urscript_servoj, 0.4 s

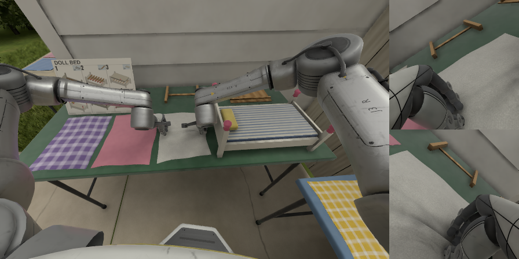R joints 97 27 -105 92 -126 58 -86, 621 27 19, 3 -7 -100, 99 16 2, 9, tips 16 36 133, 24 67 134, 7 54 135, -12 58 132. L joints 77 65 -92 114 -139 58 -83, 591 217 20, 4 -10 -99, -99 -16 -2, 9, tips 16 -38 135, 25 -61 136, 6 -66 135, -11 -62 132. Torso joints 631. Base. Head 6 48. Camera 135 10 568, 66 7 -75, 11 -99 0
servoj([1.6931, 0.4678, -1.8352, 1.6086, -2.2025, 1.0044, -1.5013]) # right
rq_move(233) # right
set_thumb([0.016, 0.036, 0.133]) # right
set_index([0.024, 0.067, 0.134]) # right
set_middle([0.007, 0.054, 0.135]) # right
set_ring([-0.012, 0.058, 0.132]) # right
servoj([1.3421, 1.1315, -1.5999, 1.9928, -2.4215, 1.0201, -1.4413]) # left
rq_move(232) # left
set_thumb([0.016, -0.038, 0.135]) # left
set_index([0.025, -0.061, 0.136]) # left
set_middle([0.006, -0.066, 0.135]) # left
set_ring([-0.011, -0.062, 0.132]) # left
set_torso([0.631])
set_base([0.000, 0.000, 0.0000])
set_head([0.1055, 0.8375])

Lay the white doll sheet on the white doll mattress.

servoj([1.6988, 0.4715, -1.8326, 1.6103, -2.1941, 1.0051, -1.5073]) # right
rq_move(109) # right
set_thumb([0.012, 0.013, 0.134]) # right
set_index([0.025, 0.089, 0.135]) # right
set_middle([0.007, 0.089, 0.136]) # right
set_ring([-0.012, 0.088, 0.131]) # right
servoj([1.3479, 1.1353, -1.5978, 1.9955, -2.4130, 1.0216, -1.4457]) # left
rq_move(147) # left
set_thumb([0.013, -0.019, 0.134]) # left
set_index([0.025, -0.081, 0.135]) # left
set_middle([0.006, -0.082, 0.135]) # left
set_ring([-0.011, -0.082, 0.131]) # left
set_base([0.000, 0.000, 0.0004])
